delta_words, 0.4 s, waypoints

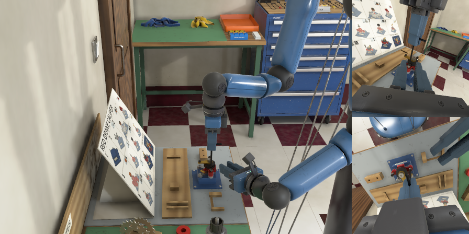R 114 719 1151, 0 100 0, -8 0 -100, 4. L 156 753 1073, -51 17 84, 86 0 51, 20. Base. Camera 881, 0 47 88, 100 1 0

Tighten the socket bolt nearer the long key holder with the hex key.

R down 6 cw 10 close 4 B500500500
